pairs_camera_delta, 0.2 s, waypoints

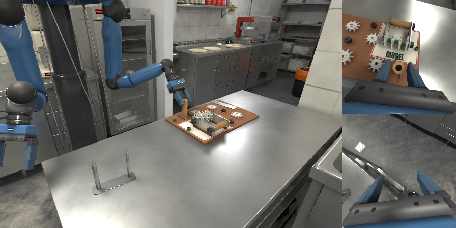R -482 155 604, -5 99 -9, -100 -5 8, 94. L 74 -63 1036, 44 89 -15, -77 28 -57, 44. Base. Camera 509, 1 -89 -45

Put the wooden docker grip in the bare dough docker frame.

R: position x=+0 y=+0 z=+0 | L: position x=+0 y=+2 z=+1 rotation rx=-0.3 ry=-0.6 rz=+0.3 | base forward=+0 left=+0 turn_left=+0.0
